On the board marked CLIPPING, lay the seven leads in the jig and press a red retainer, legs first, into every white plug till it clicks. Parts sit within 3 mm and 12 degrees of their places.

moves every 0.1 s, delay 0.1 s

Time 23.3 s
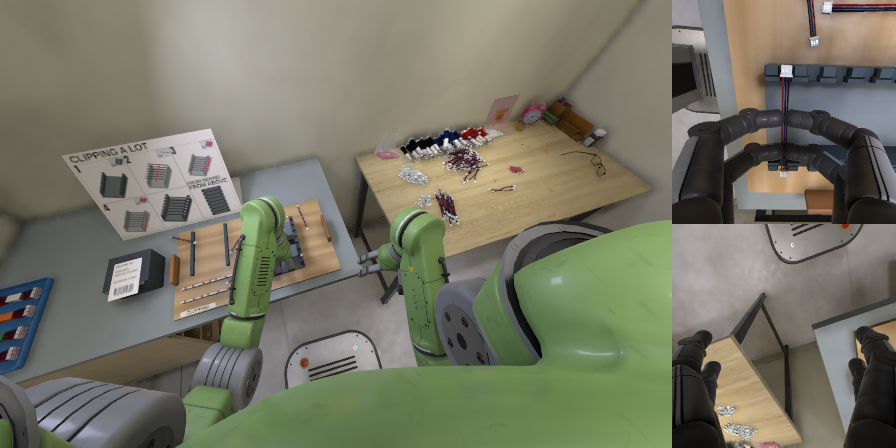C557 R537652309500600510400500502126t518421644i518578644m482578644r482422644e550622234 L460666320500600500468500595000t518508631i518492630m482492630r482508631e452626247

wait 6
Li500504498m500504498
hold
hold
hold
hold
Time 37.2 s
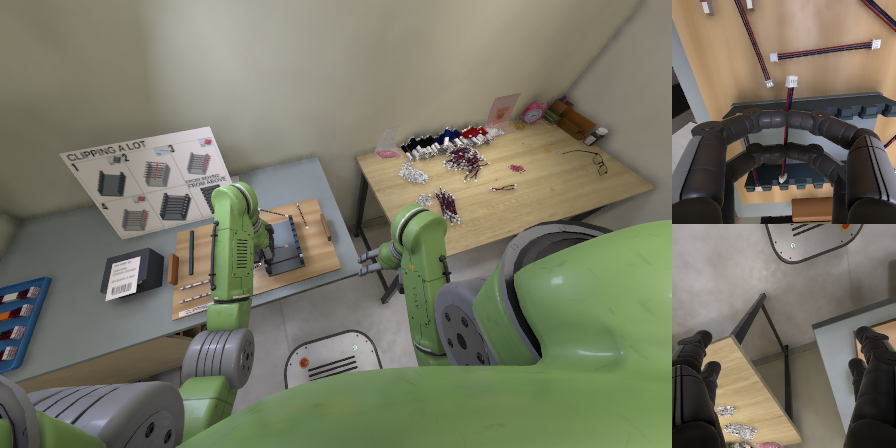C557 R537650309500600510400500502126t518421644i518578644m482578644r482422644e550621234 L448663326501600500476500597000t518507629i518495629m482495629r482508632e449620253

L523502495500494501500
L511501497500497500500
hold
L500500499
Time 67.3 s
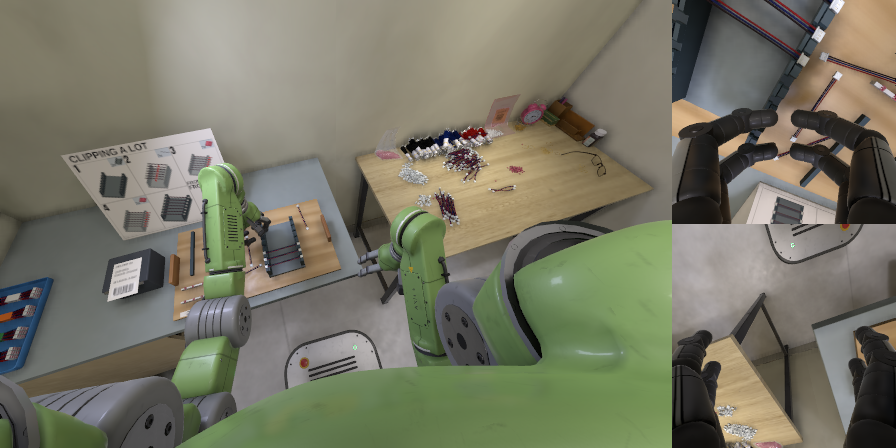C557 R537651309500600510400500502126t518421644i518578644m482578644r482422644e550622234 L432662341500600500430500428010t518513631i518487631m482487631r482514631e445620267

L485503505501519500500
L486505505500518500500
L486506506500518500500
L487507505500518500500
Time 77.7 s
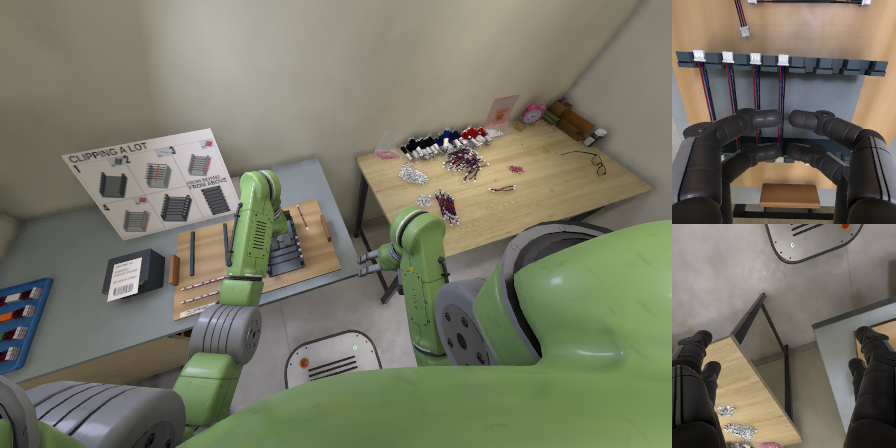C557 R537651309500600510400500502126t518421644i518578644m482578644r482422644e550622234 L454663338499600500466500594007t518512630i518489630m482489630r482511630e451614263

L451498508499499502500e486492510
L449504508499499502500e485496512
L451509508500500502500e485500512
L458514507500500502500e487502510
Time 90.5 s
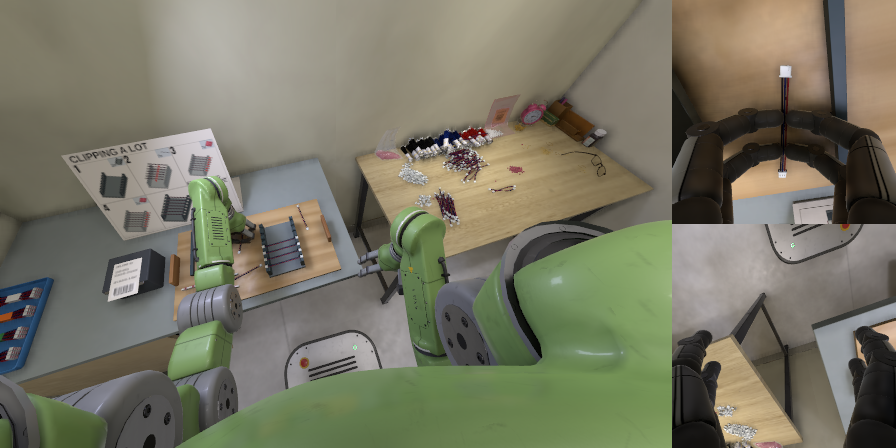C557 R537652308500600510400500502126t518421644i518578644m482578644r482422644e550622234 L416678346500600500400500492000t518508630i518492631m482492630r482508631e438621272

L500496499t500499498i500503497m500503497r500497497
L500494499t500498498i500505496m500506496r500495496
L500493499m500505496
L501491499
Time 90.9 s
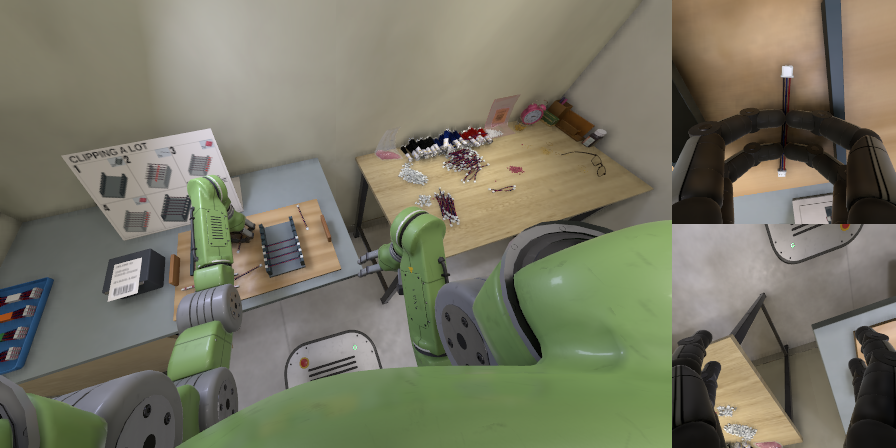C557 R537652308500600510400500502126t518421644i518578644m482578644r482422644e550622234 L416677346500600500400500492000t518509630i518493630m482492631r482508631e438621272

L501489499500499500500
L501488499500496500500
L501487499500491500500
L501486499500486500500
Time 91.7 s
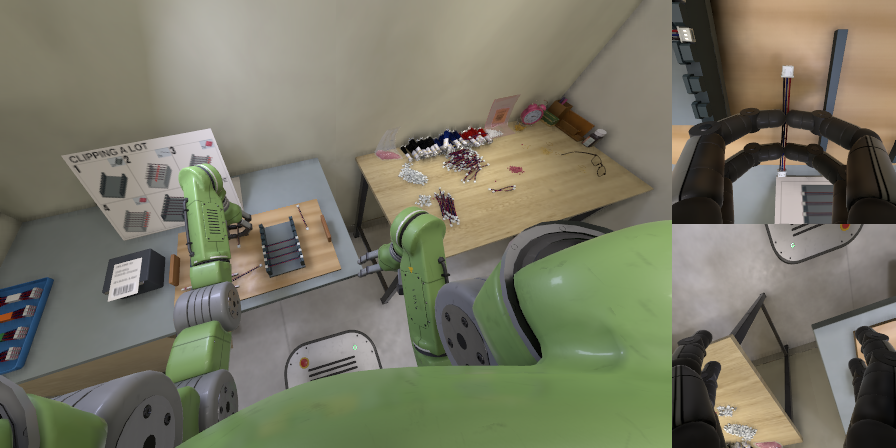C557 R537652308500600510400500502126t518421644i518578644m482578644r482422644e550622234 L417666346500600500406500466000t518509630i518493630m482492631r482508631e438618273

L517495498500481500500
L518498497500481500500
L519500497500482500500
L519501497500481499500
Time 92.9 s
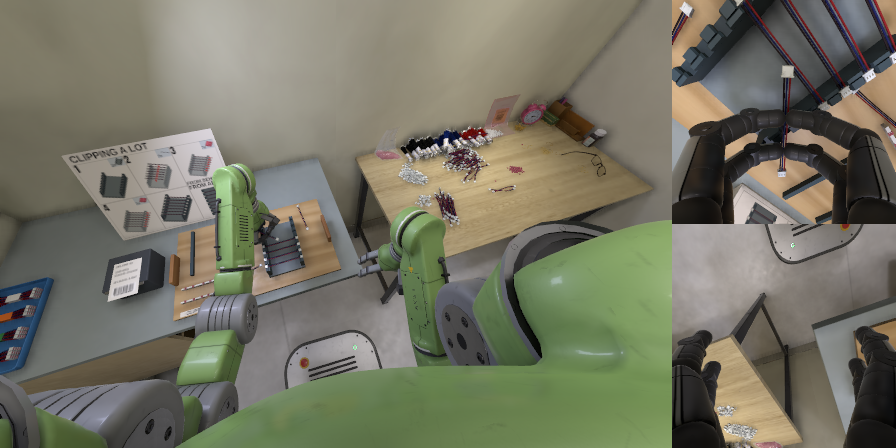C557 R537652308500600510400500502126t518421644i518578644m482578644r482422644e550622234 L440665343500600500464500407000t518509630i518493630m482492630r482508631e447624269

L514501498500481500500
L513500498500481499500
L512500498500482499500
L510500498500482500500
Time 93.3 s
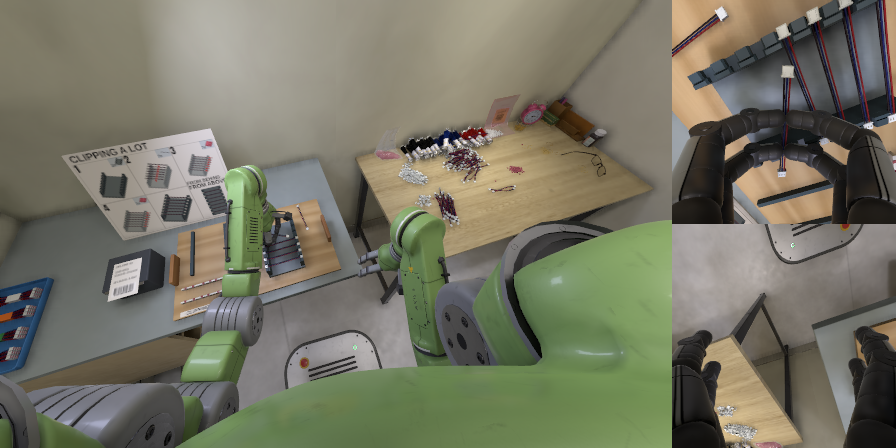C557 R537652309500600510400500502126t518421644i518578644m482578644r482422644e550622234 L446665343500600500493500400000t518509630i518493630m482492630r482508631e449626269

L509500497500481500500e503499499
L508500497500481500500e502497498
L506500498500484500500e502499499
L505500499500489500500e501502501
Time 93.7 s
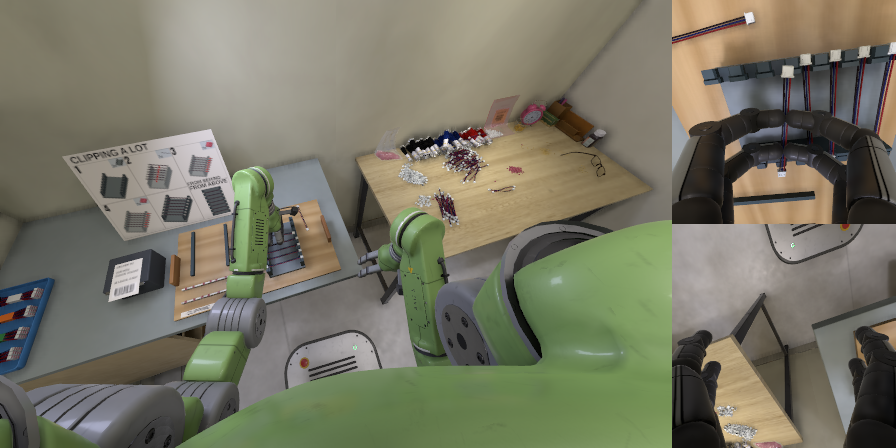C557 R537652308500600510400500502126t518421644i518578644m482578644r482422644e550623234 L450666342500600500521500402000t518509630i518493630m482492630r482508631e450627269

L503499499500493500500e501501501
hold
hold
hold
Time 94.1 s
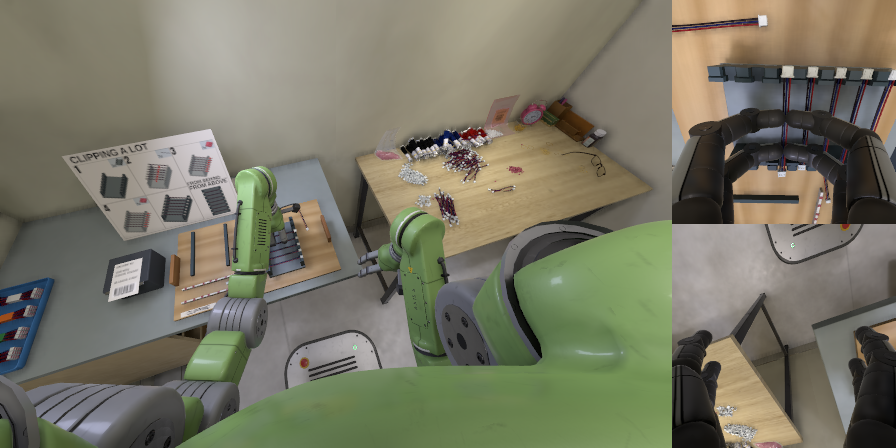C557 R537652308500600510400500502126t518421644i518578644m482578644r482422644e550622234 L452666342500600500532500405000t518509630i518493630m482492630r482508631e451627269

L500499499
hold
hold
hold
hold
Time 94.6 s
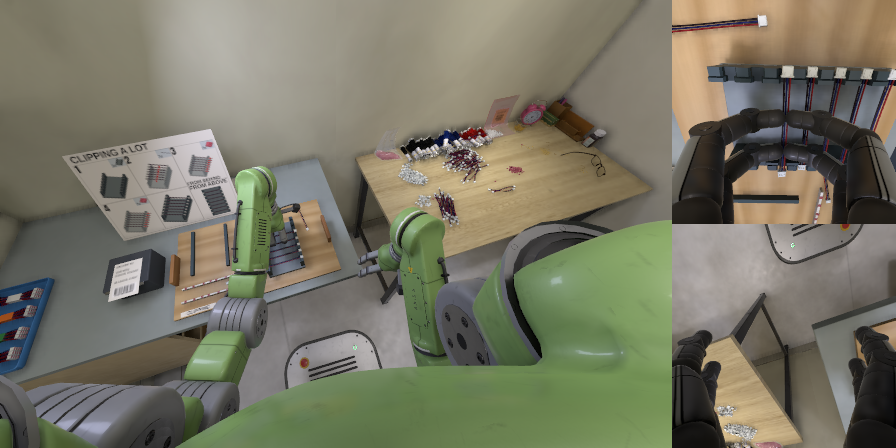C557 R537652309500600510400500502126t518421644i518578644m482578644r482422644e550622234 L452666342500600500532500405000t518509630i518493630m482492630r482508631e451627269

hold
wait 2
L500501500500498500500
L499503500500497500500
L499504499
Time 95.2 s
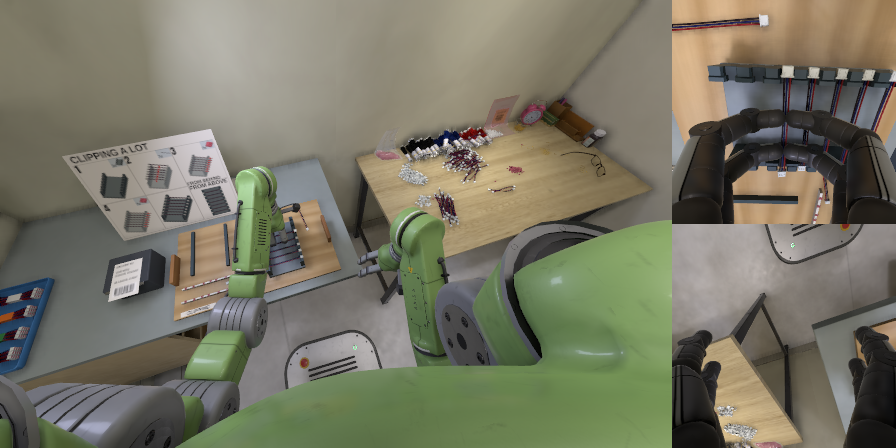C557 R537652309500600510400500502126t518421644i518578644m482578644r482422644e550622234 L452666342500600500534500406000t518509630i518493630m482492630r482508631e451627269

L499504499
L500504499
L500503499
hold
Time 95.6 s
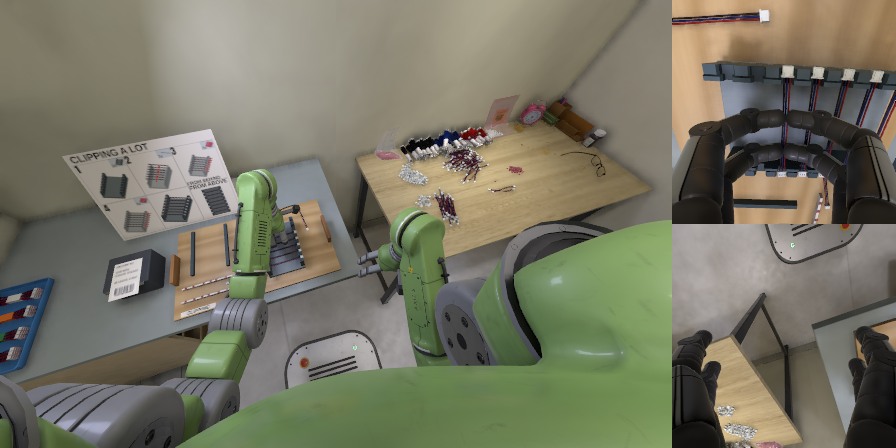C557 R537652308500600510400500502126t518421644i518578644m482578644r482422644e550622234 L451668342500600499535500406000t518509630i518493630m482492630r482508631e451628269

hold
Li500504498
hold
hold
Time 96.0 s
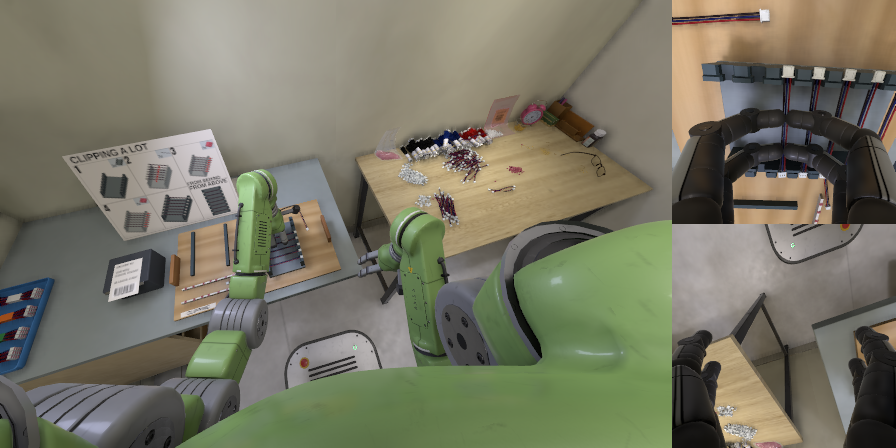C557 R537652309500600510400500502126t518421644i518578644m482578644r482422644e550622234 L451668342500600500535500406000t518509630i518493630m482492630r482508631e451628269

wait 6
Lt500498499i500502499m500504498r500496498
Lt500499500i500501500m500501500r500499500
Lt500501500i500499500m500499500r500501500
Lt500502500i500498500m500498500r500502500
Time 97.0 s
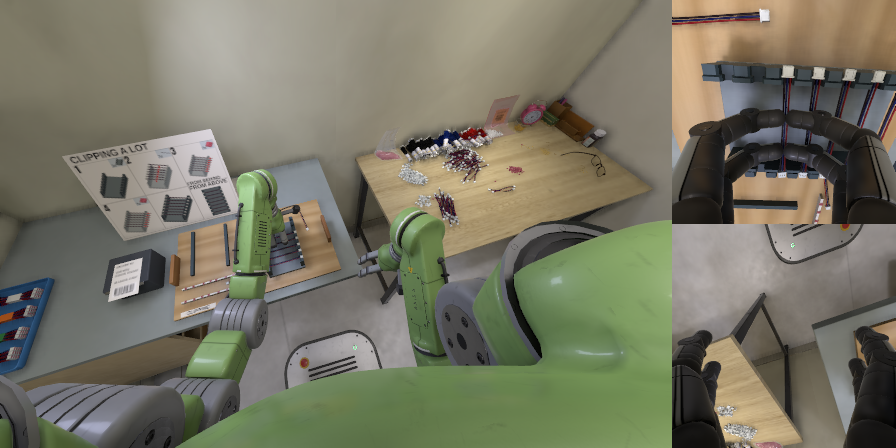C557 R537652309500600510400500502126t518421644i518578644m482578644r482422644e550622234 L451668342500600500535500406000t518509630i518493631m482492631r482508631e451628269

L500499499t500503500i500497500m500497500r500503500
L500497499t500505500i500494500m500495500r500505500
L500496499t500503500
L500496499
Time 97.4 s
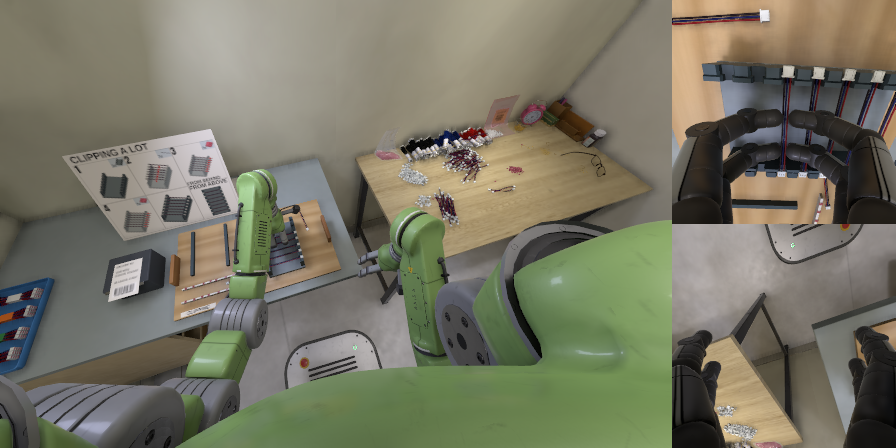C557 R537652309500600510400500502126t518421644i518578644m482578644r482422644e550622234 L451668342500600500535500406008t518513630i518489631m482488631r482512631e451628269

L500496499500503500500
L500495498500507500500
L499495498500512500500
L499494497500516500500
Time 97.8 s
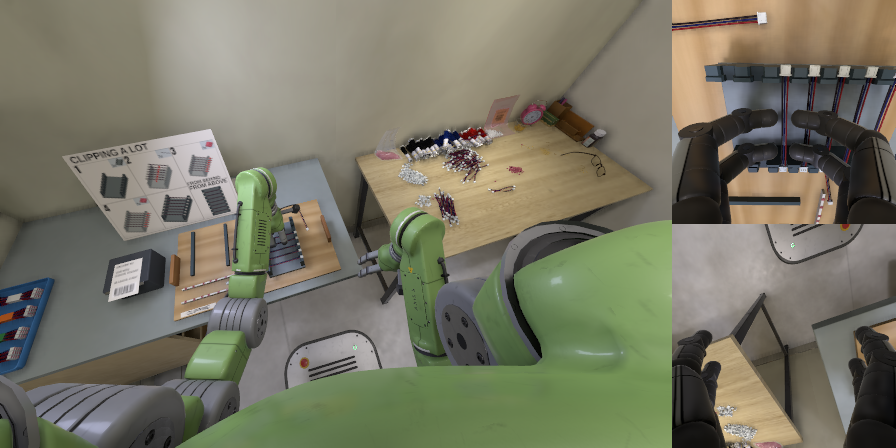C557 R537652308500600510400500502126t518421644i518578644m482578644r482422644e550622234 L451666342500600500530500405011t518513630i518487631m482487631r482513631e451627269

L498494496500518500500
L497494496500518500500
L496495495500518500500
L496495495500519500500
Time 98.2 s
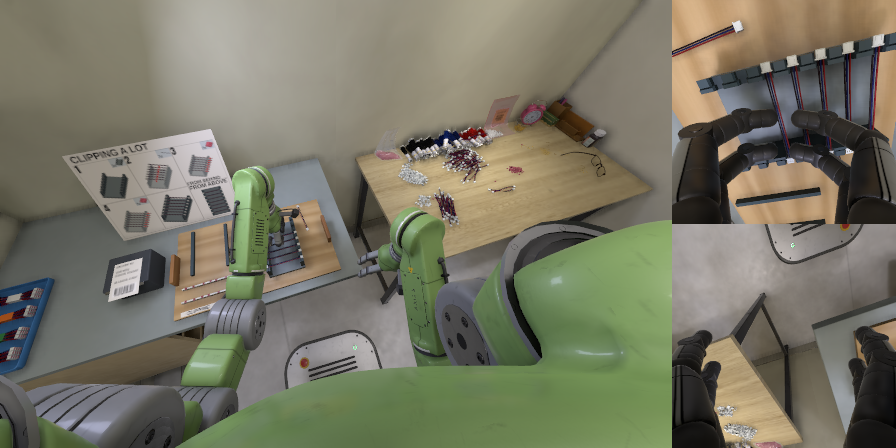C557 R537652308500600510400500502126t518421644i518578644m482578644r482422644e550622234 L450664341500600500505500400011t518513630i518487631m482487631r482513631e450625268

L495496493500519500500
L494497493500518500500
L494498492500518500500
L494498491500518500500
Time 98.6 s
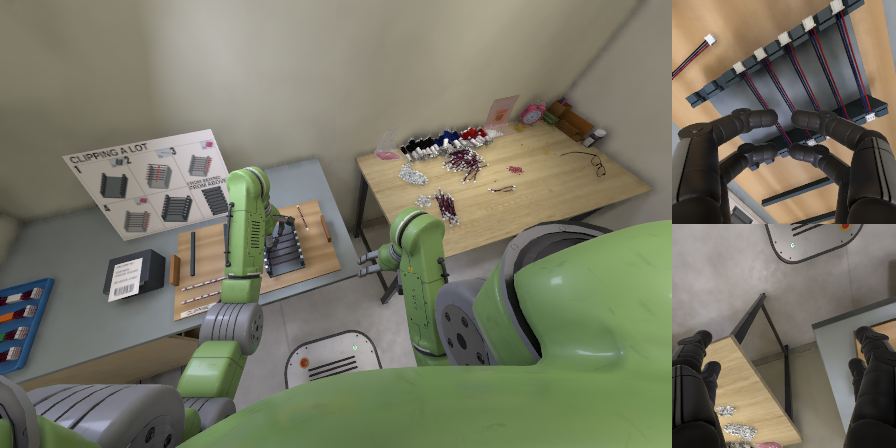C557 R537652309500600510400500502126t518421644i518578644m482578644r482422644e550622234 L448663339500600500476500403011t518513630i518486631m482487631r482513631e450624265

L494498490500519500500
L493499490500519500500
L492500490500518500500
L492500490499518500500
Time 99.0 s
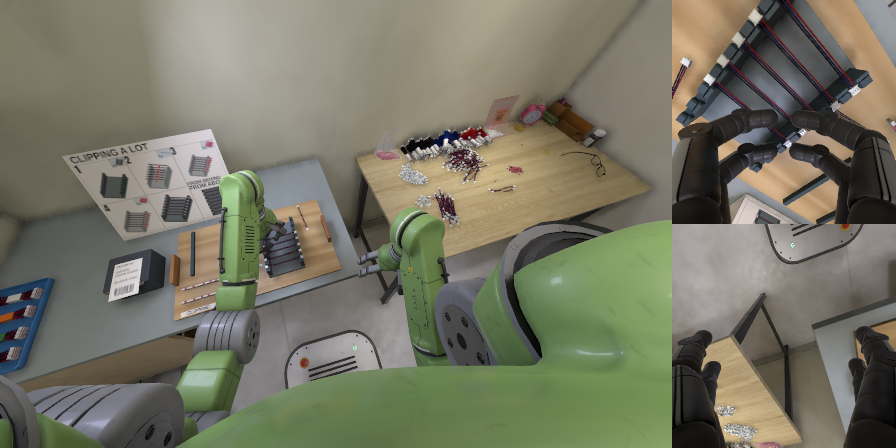C557 R537652309500600510400500502126t518421644i518578644m482578644r482422644e550622234 L446662335500600500450500413011t518513630i518486631m482487631r482513631e449623261

L493500490499518500500
L493500490500519500500
L492500490500519500500
L492499490500518501500
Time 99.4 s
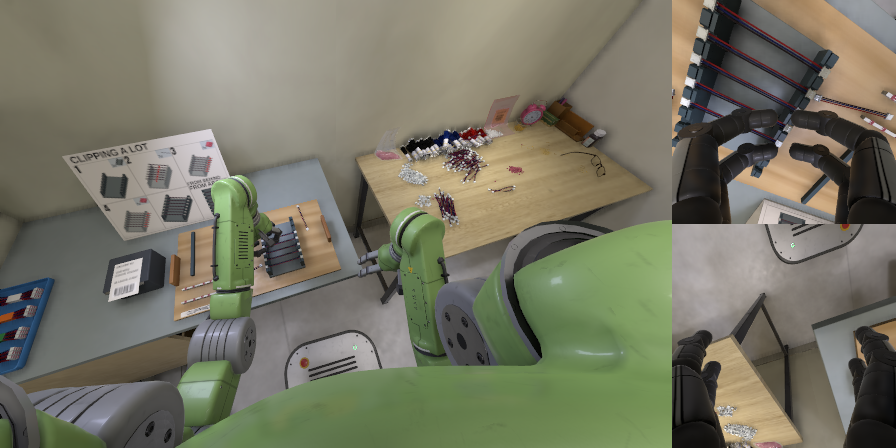C557 R537652309500600510400500502126t518421644i518578644m482578644r482422644e550622234 L442662331500600500428500431011t518513630i518486631m482487631r482513631e448622257

L493500490500518501500
L493500490500518500500
L492500490500518500500
L492501490500519500500
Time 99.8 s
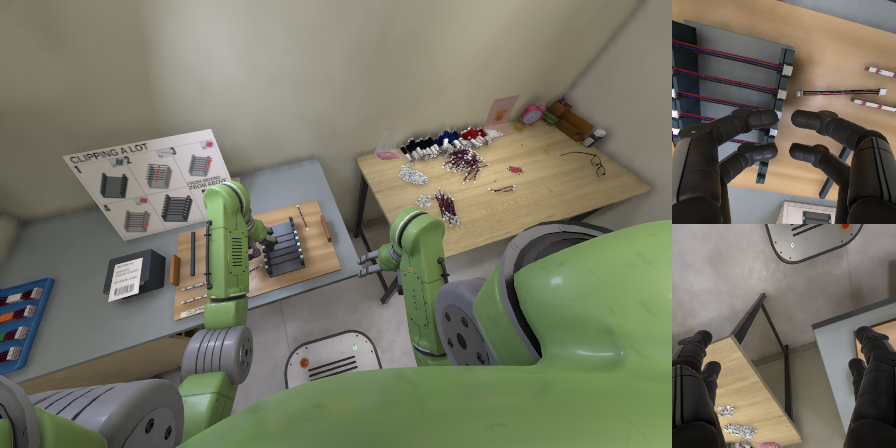C557 R537652309500600510400500502126t518421644i518578644m482578644r482422644e550622234 L439662327500600500412500453011t518513630i518486631m482487631r482513631e448621253

L493503490500519500500
L493503490500518500500
L493504491499518500500
L493504492500519501500
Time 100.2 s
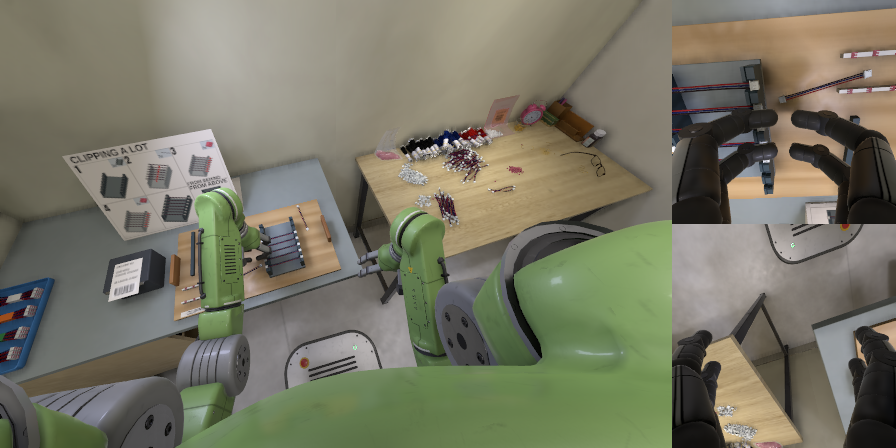C557 R537652309500600510400500502126t518421644i518578644m482578644r482422644e550622234 L436663323500600501402500480011t518513630i518486631m482487631r482513631e447620249

L494505492500519501500
L495506492500518500500
L496506493500518500500
L495505494500518500500
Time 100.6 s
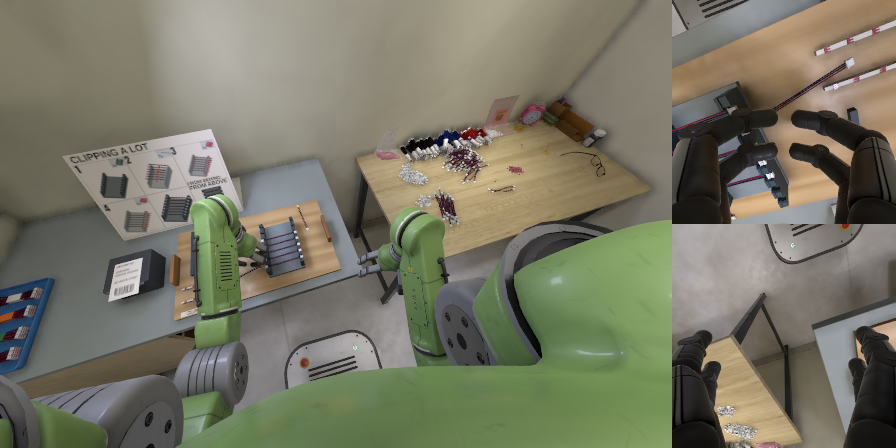C557 R537652309500600510400500502126t518421644i518578644m482578644r482422644e550622234 L433666319500600500400500508011t518513630i518486631m482487631r482513631e448620246

L496505494500518500500
L496505495500519500500
L497505495500519500500
L497505495500518500500
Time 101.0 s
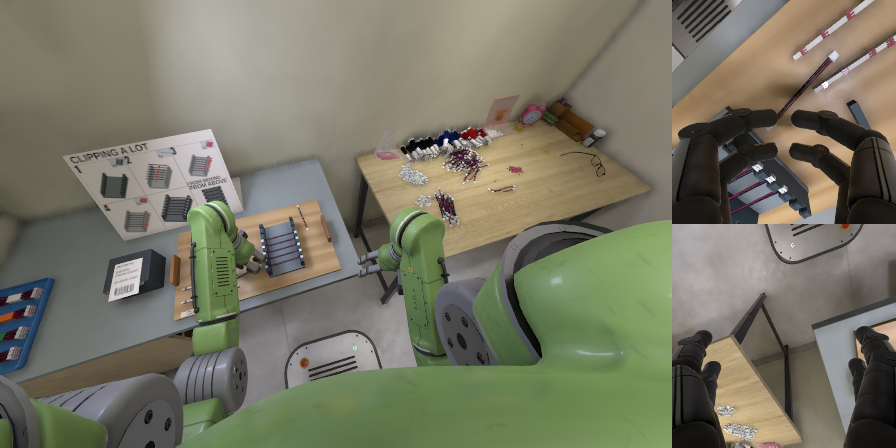C557 R537652309500600510400500502126t518421644i518578644m482578644r482422644e550622234 L431668317500600500407500536011t518513630i518486631m482487631r482513631e448620243

L497504496500518500500
L497504497500518500500
L498503497500519500500
L498503497500519501500
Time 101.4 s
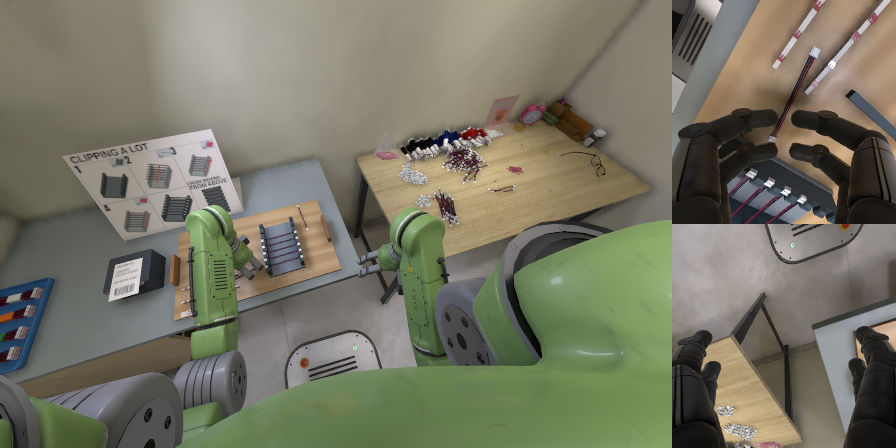C557 R537652309500600510400500502126t518421644i518578644m482578644r482422644e550622234 L430670316501600500420500560011t518513630i518486631m482487631r482513631e448620242

L498503497500518501500
L499502497500517500500
L499501498500513500500e500503498
L499501498501509500500
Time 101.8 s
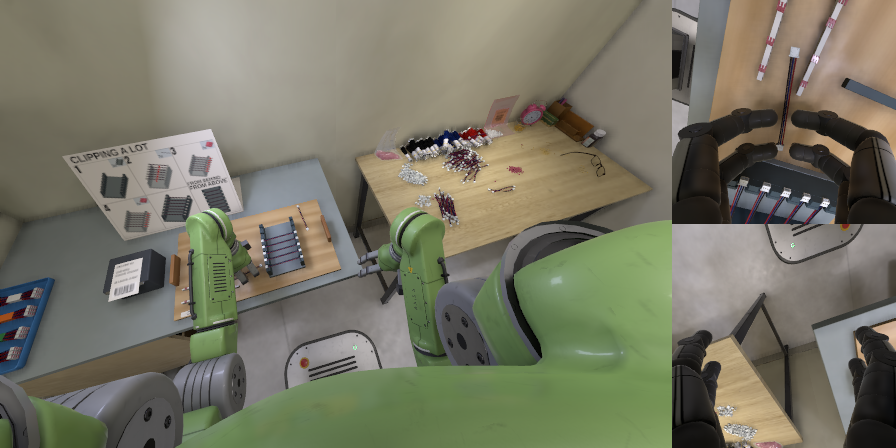C557 R537652309500600510400500502126t518421644i518578644m482578644r482422644e550622234 L429672315500600500440500580011t518513630i518486631m482487631r482513631e448619241

hold
L500499499500501500500
hold
hold
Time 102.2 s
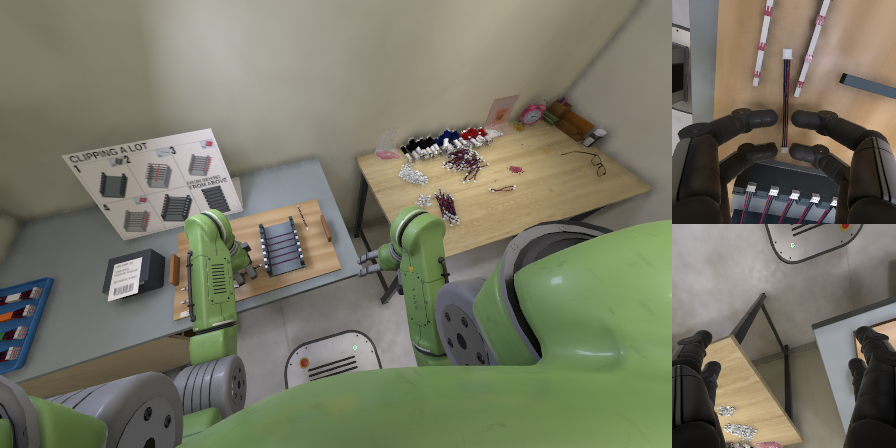C557 R537651309500600510400500502126t518421644i518578644m482578644r482422644e550622234 L429671314500600500446500584011t518513630i518486631m482487631r482513631e448619240

L500500500
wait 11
L500506500
L501512500
L501515500
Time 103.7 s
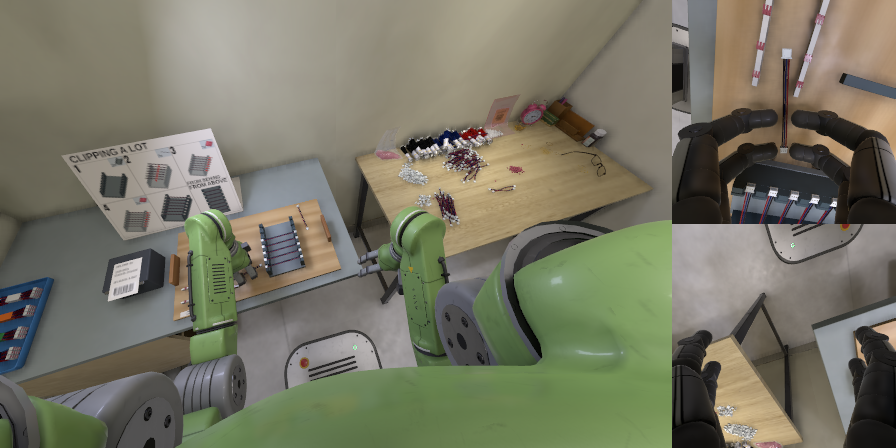C557 R537651309500600510400500502126t518421644i518578644m482578644r482422644e550622234 L429672314500600500446500584011t518513630i518486631m482487631r482513631e448620240

L500514500
L500508500
hold
hold
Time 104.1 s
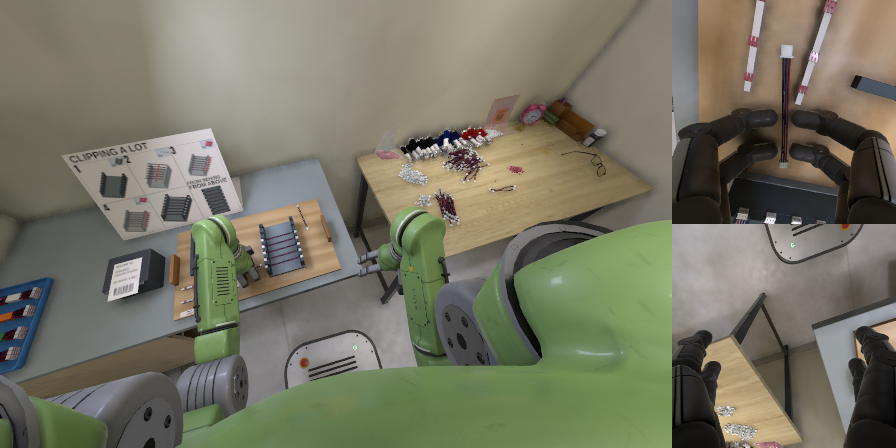C557 R537651309500600510400500502126t518421644i518578644m482578644r482422644e550622234 L429678315500600500446500584011t518513630i518486631m482486631r482513631e448622240

hold
hold
Lt500495500i500505500m500505500r500495500
Lt500494500
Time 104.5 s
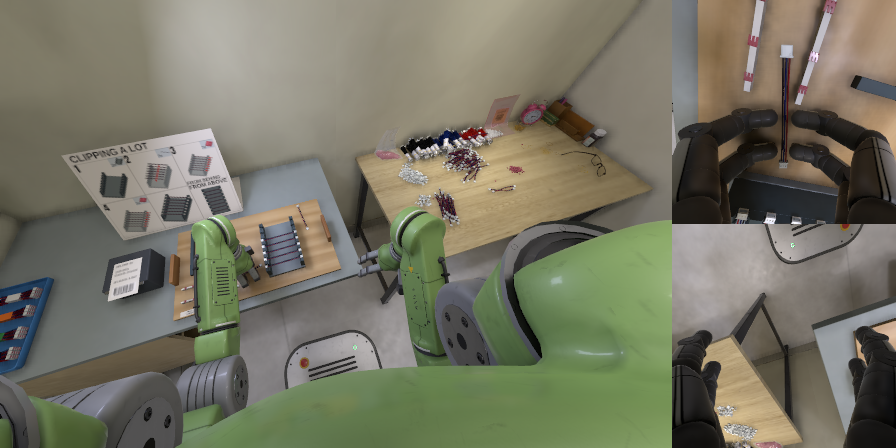C557 R537651309500600510400500502126t518421644i518578644m482578644r482422644e550622234 L429678315500600500446500584011t518513630i518486631m482486631r482513631e448622240

Li500505500m500505500r500495500
Lt500496500i500505500m500505500r500495500
Lt500497500i500505500m500505500r500495500
L500498499t500501500i500502499m500501499r500499499
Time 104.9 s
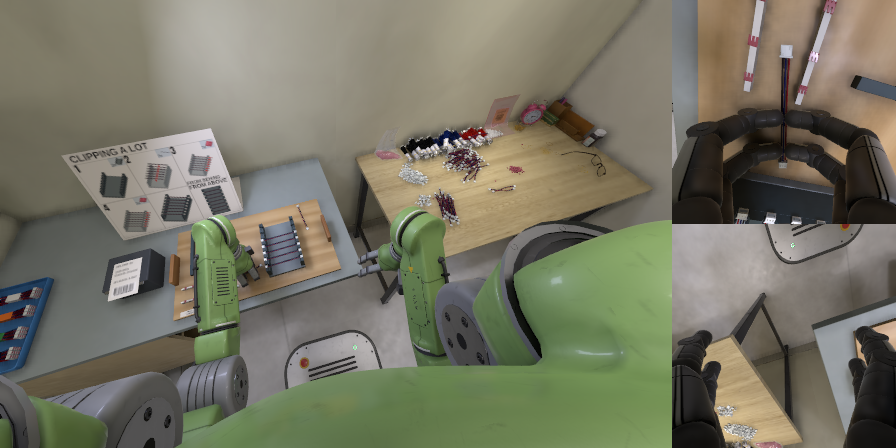C557 R537651309500600510400500502126t518421644i518578644m482578644r482422644e550622234 L429678315500600500446500584000t518508631i518492631m482492631r482508631e448622240

L500497499t500499497i500505496m500505496r500496496
L500497500t500498497i500505495m500506495r500495495
L500496500i500504497m500505497r500495497
L500495499
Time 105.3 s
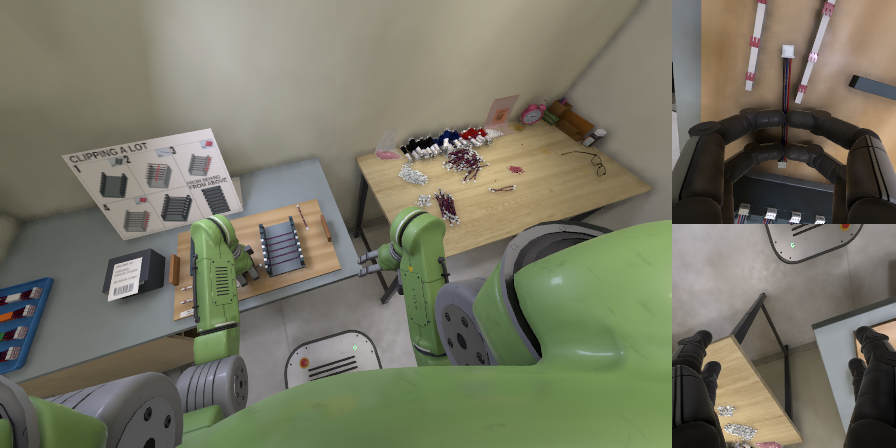C557 R537651309500600510400500502126t518421644i518578644m482578644r482422644e550622234 L429677315500600500446500584000t518508630i518493630m482492630r482508630e448622240

L500494499500497500500
L500493500500493500500t500498499
L501493500500488500500
L500492500500485500500
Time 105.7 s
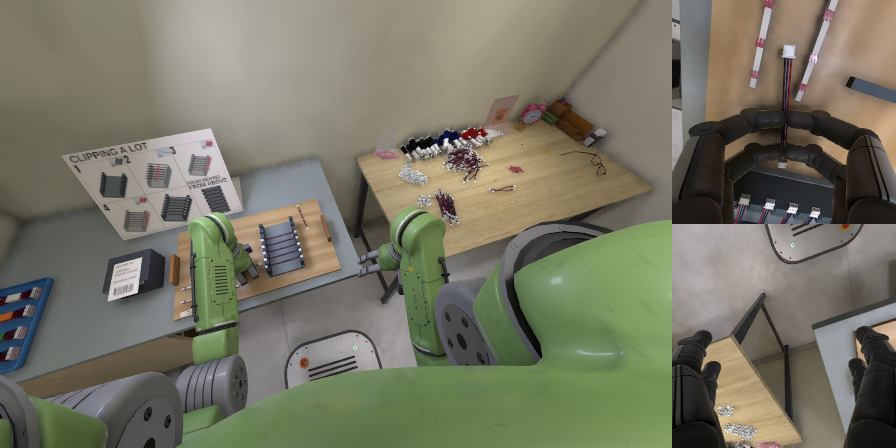C557 R537651309500600510400500502126t518421644i518578644m482578644r482422644e550622234 L429674315500600500442500582000t518507630i518493630m482493630r482507630e448621240

L500492499500483500500
L500491500500482500500
L500490499500481500500
L500489500500481500500
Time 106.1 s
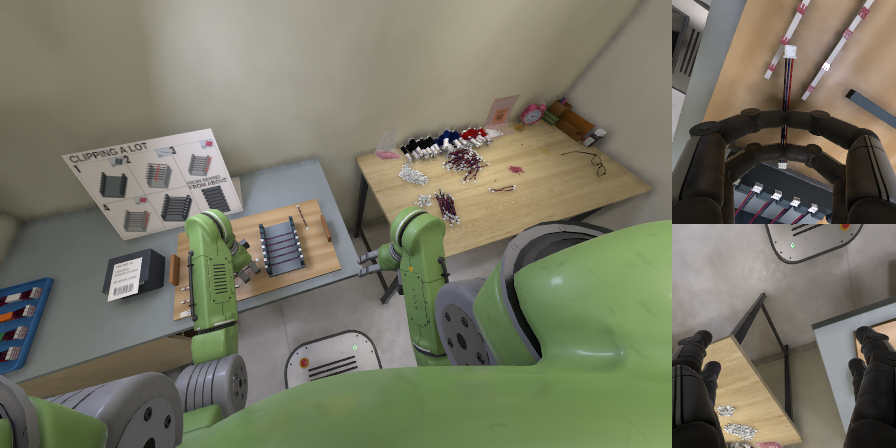C557 R537651309500600510400500502126t518421644i518578644m482578644r482422644e550622234 L429671315500600500424500565000t518507629i518494630m482494630r482506630e448621241

L501490500500482500500
L502489501500482500500t500498499i500503498m500504497r500496498
L502490503499481500500i500502499m500503498r500497499
L504492507499482499500i500503499m500504498
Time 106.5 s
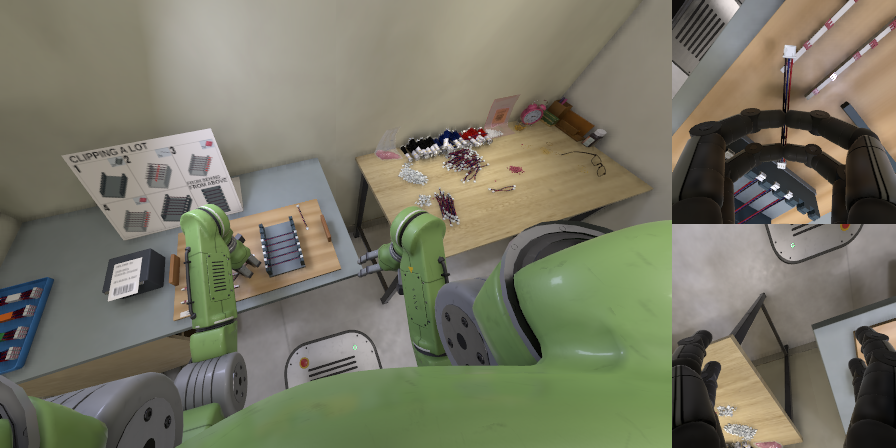C557 R537651309500600510400500502126t518421644i518578644m482578644r482422644e550622234 L429666315499600501409499541000t518507629i518494630m482494630r482506629e448620242

L505495509500482499500i500504498m500504497
L506496510500482500500t500497499i500506497m500506497r500495498
L506497510500482500500t500496498i500507496m500507496r500494497
L506499510500482500500
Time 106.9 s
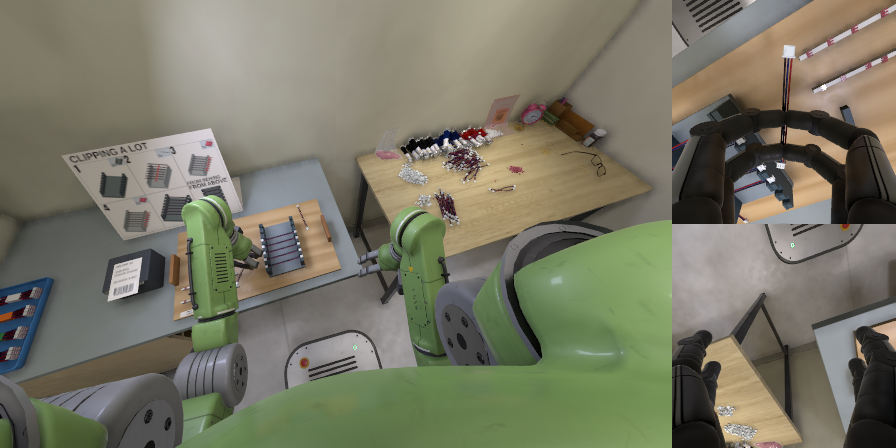C557 R537651309500600510400500502126t518421644i518578644m482578644r482422644e550622234 L431664319500600500401500514000t518506629i518494630m482494630r482505629e447620246

L506500510501482500500
L506500511501482500500
L506500511500481500500t500498499i500504497m500503498r500498499
L507500510500481500500
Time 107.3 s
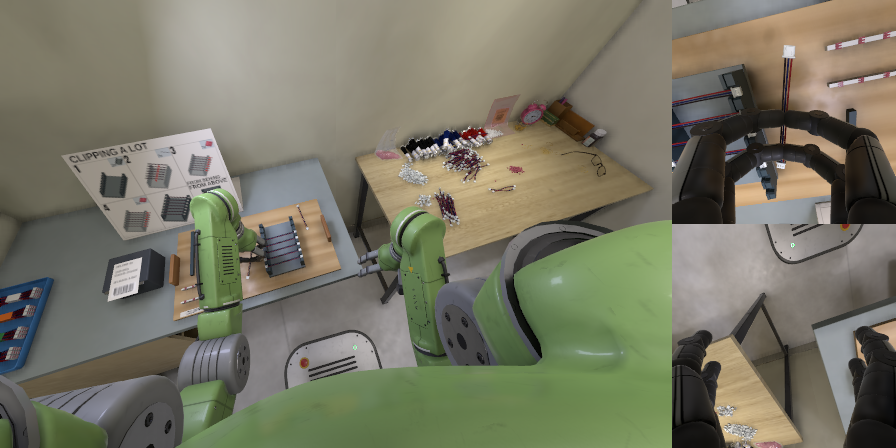C557 R537651309500600510400500502126t518421644i518578644m482578644r482422644e550622234 L434664324500600500401500486000t518506629i518494630m482495630r482504629e447622250

L506500510501482500500
L506500510501482500500
L506500510500482499500
L506500510500482499500
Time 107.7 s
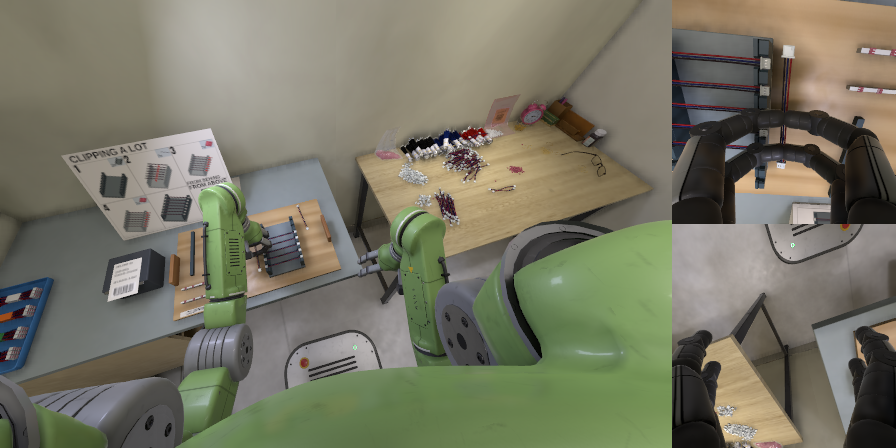C557 R537652309500600510400500502126t518421644i518578644m482578644r482422644e550622234 L436664328500600500409500459000t518506629i518494630m482495630r482505629e447624255

L506500511501482500500e501499510
L507499511501482500500
L506500510500482500500
L506500509500481500500
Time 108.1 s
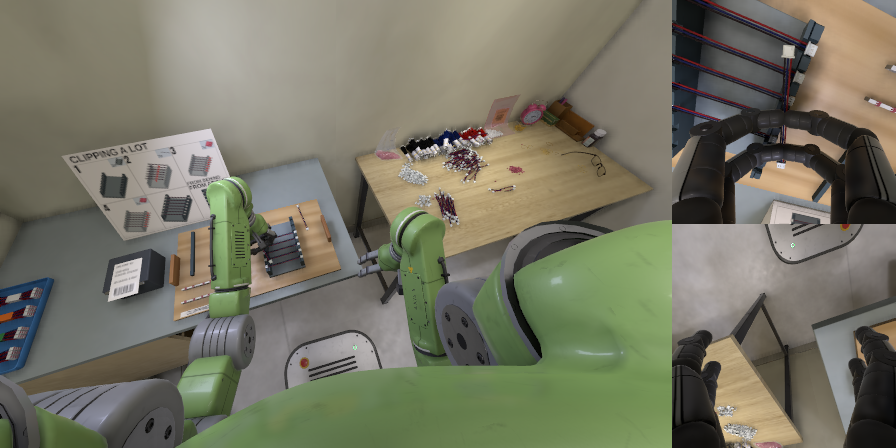C557 R537652309500600510400500502126t518421644i518578644m482578644r482422644e550622234 L439665333500600500423500436000t518506629i518494630m482495630r482505629e447624260

L506500509501481500500
L505499509501482500500
L505499509500482500500
L505500508500482500500
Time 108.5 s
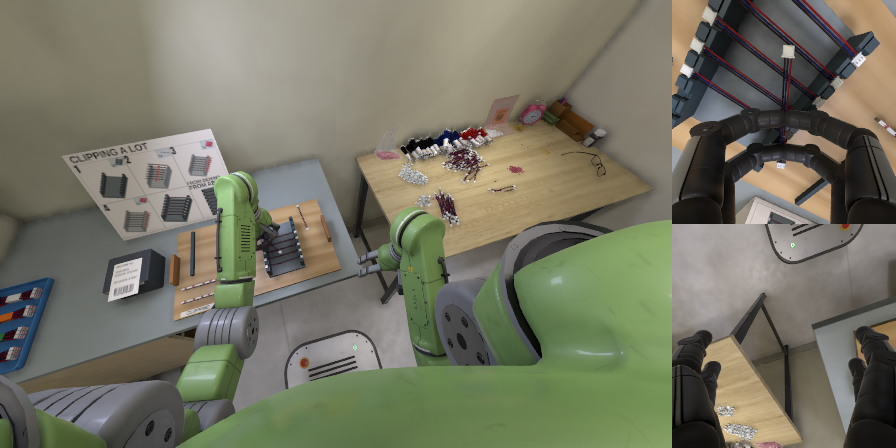C557 R537652309500600510400500502126t518421644i518578644m482578644r482422644e550622234 L441665338500600500444500417000t518506629i518494630m482495630r482505629e448625264

L505500507501482500500
L504500507501481500500
L504499506500482500500
L504499506500482500500
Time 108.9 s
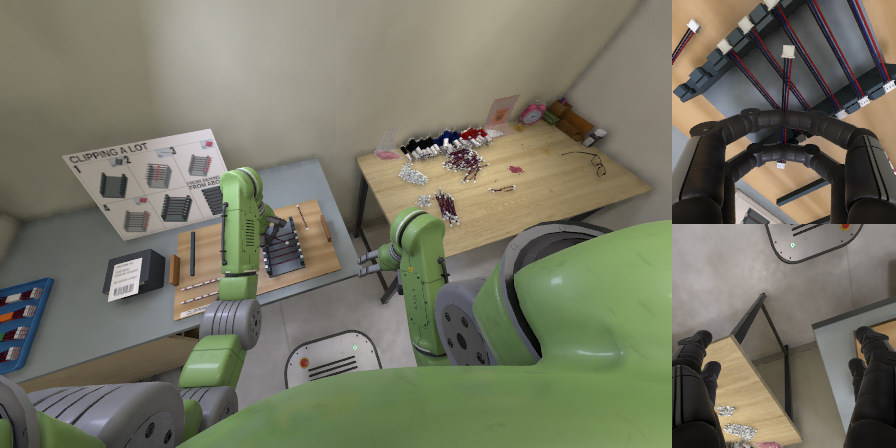C557 R537652309500600510400500502126t518421644i518578644m482578644r482422644e550622234 L443665342500600500470500405000t518506629i518494630m482495630r482505629e448626268

L504499505501482499500i500505497r500499500
L503500504501482499500
L503500504500481500500
L502500503500481500500
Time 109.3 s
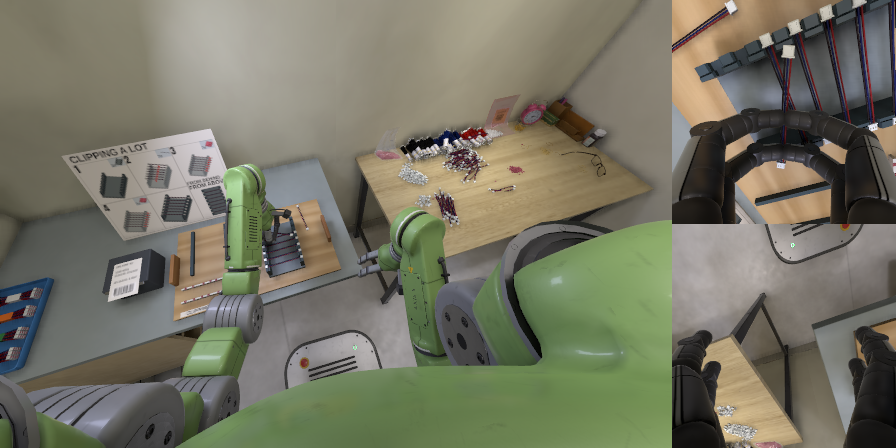C557 R537652308500600510400500502126t518421644i518578644m482578644r482422644e550622234 L445665344500600501497501400000t518506629i518494630m482495630r482505630e448627271

L502499503500482500500e501498504
L502499502500483500500
L501499502501487500500
L501500501501492500500
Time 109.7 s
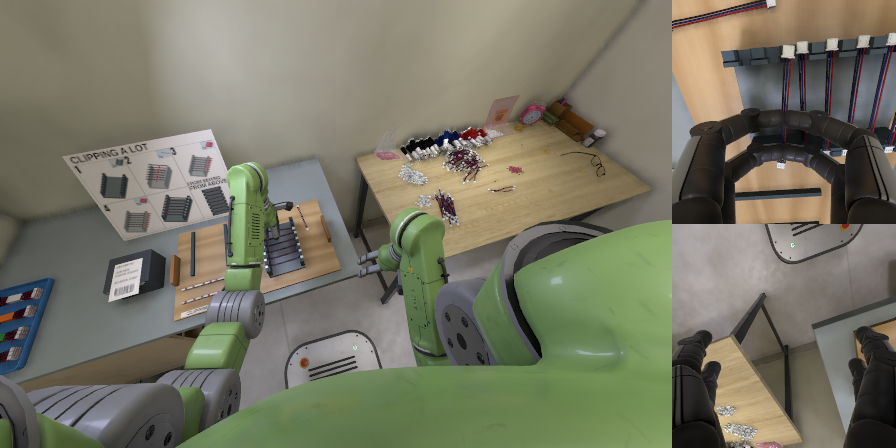C557 R537652308500600510400500502126t518421644i518578644m482578644r482422644e550622234 L446666346500600500525500403000t518506629i518494630m482495630r482505630e449627273

L500499500500496500500
hold
hold
hold
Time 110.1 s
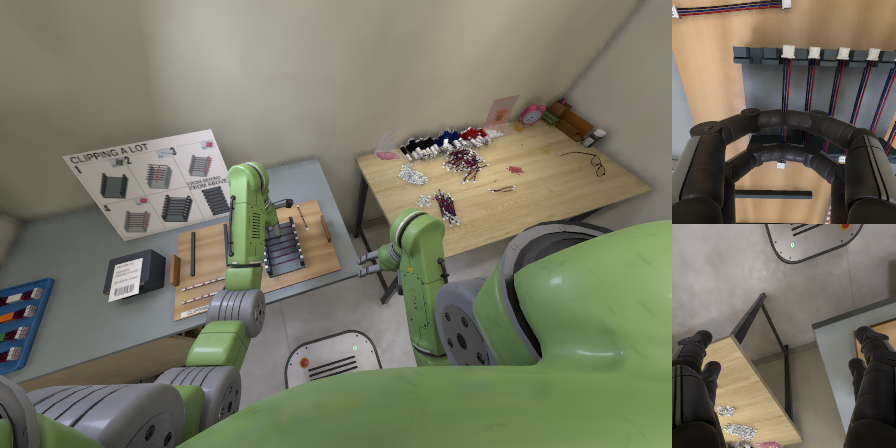C557 R537652308500600510400500502126t518421644i518578644m482578644r482422644e550622234 L446666346500600500532500405000t518506629i518494630m482495630r482505630e449627273

hold
hold
Lt500499500i500506496
hold
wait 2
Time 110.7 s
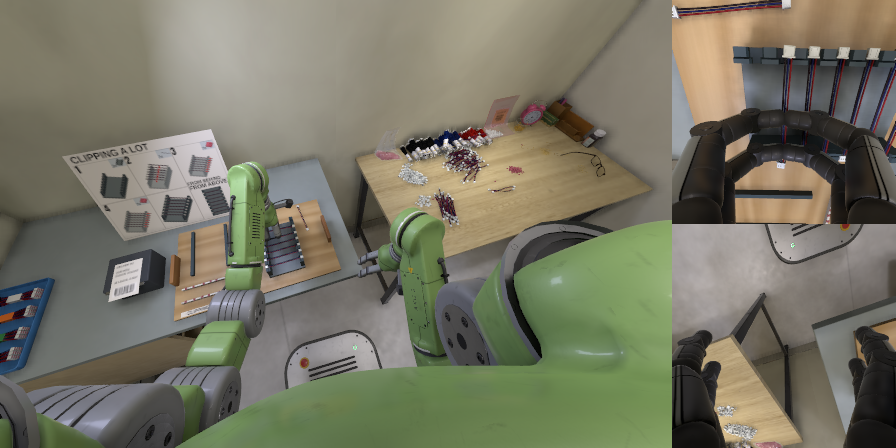C557 R537652308500600510400500502126t518421644i518578644m482578644r482422644e550622234 L446666346500600500532500405000t518506629i518494630m482495630r482505630e449627273

Lt500498499i500507495m500504497r500498500
hold
L500500499500499500500t500496498i500509494m500506496r500496499
L500502499500497500500t500498499i500507495m500505497r500498500
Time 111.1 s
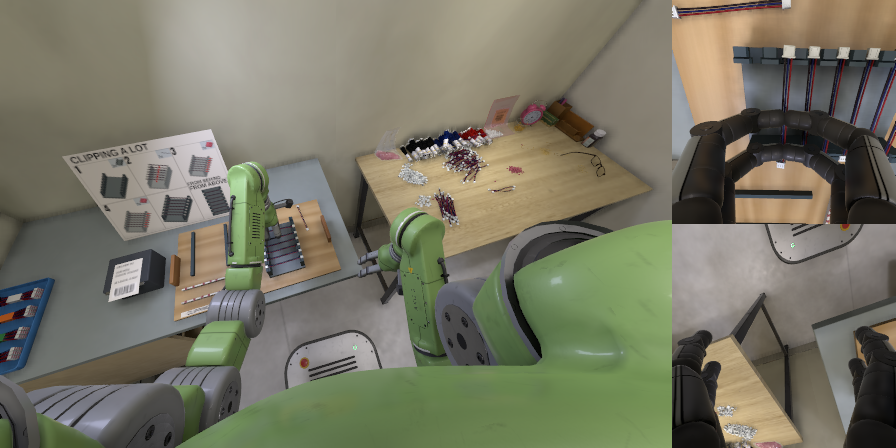C557 R537652308500600510400500502126t518421644i518578644m482578644r482422644e550622234 L446666346500600500532500405000t518506629i518494630m482495630r482504630e449627273

L500503499500497500500t500499500i500506496m500503498r500500501
L500504500500498500500
L501504500
L501504499
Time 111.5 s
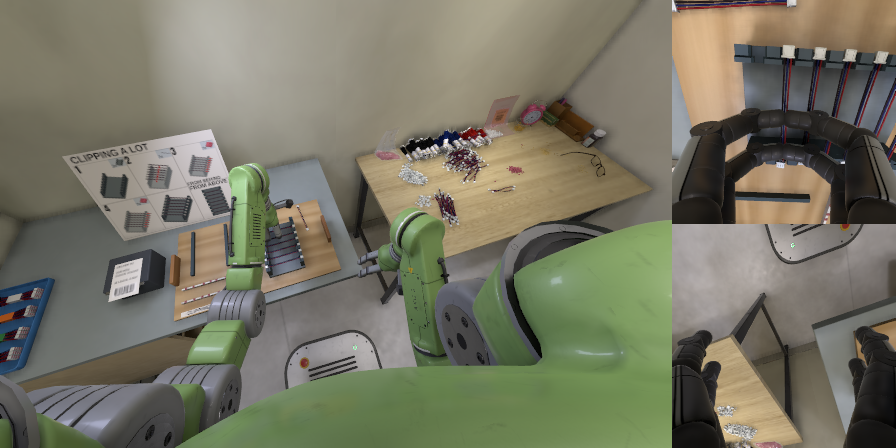C557 R537652308500600510400500502126t518421644i518578644m482578644r482422644e550622234 L446668347500600500536500407000t518506629i518494630m482495630r482504630e449628273

L500502498
hold
L500500499
hold
